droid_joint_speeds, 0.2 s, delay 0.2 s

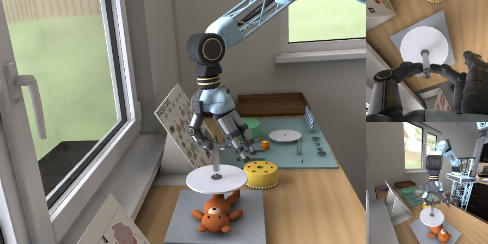R joints -25 58 30 66 -25 65 -121, 696 554 984, -5 1 -100, -100 8 5, 12, tips 0 -20 157, 30 95 176, 0 15 160, -30 104 173. Torso joints 557. Camera 235 1447 1398, 51 -81 -31, -86 -51 -9

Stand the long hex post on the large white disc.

[0.00, 0.02, -0.01, 0.01, -0.01, -0.02, 0.00, 1.00, 0.000, 0.000, 0.000, 0.000, 0.000, 0.000, 0.000, 0.000, 0.000, 0.000, 0.000, 0.000, 0.000]
